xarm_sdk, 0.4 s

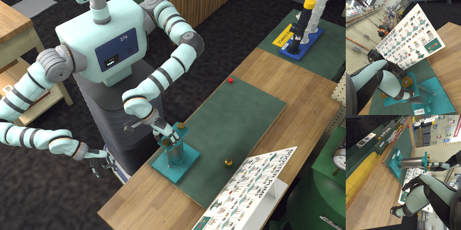R 397 -309 163, 55 -15 -82, 27 96 0, 32, tips 13 8 105, 13 70 106, 5 37 62. L 477 -88 235, -1 0 -100, -86 -50 1, 38, tips 12 -14 104, 18 -65 105, 3 -64 105. Base. Camera 949 -385 1144, -48 35 -80, 64 76 -5
right.set_servo_cartesian([397.2, -308.6, 163.4, 179.7, 35.0, 164.3])
right.set_gripper_position(341)
right.move_thumb(12.9, 8.5, 104.6)
right.move_index(13.0, 70.0, 105.5)
right.move_middle(5.2, 36.7, 62.2)
left.set_servo_cartesian([476.7, -88.2, 234.6, 179.5, 0.0, -59.7])
left.set_gripper_position(396)
left.move_thumb(12.5, -13.9, 104.5)
left.move_index(18.1, -64.6, 105.3)
left.move_middle(3.1, -63.6, 104.7)
base.move(0.0, 0.0, 0.0)

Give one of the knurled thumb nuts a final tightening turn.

right.set_servo_cartesian([397.3, -308.2, 163.5, 179.6, 35.0, 164.3])
right.set_gripper_position(338)
right.move_thumb(12.7, 8.6, 104.6)
right.move_index(13.0, 70.2, 105.5)
right.move_middle(5.2, 36.7, 61.9)
left.set_servo_cartesian([477.0, -88.1, 235.3, 179.7, 0.0, -59.9])
left.set_gripper_position(304)
left.move_thumb(12.5, -18.9, 104.5)
left.move_index(18.1, -59.6, 105.3)
left.move_middle(3.1, -59.6, 105.7)
base.move(-0.1, 0.1, 0.0)
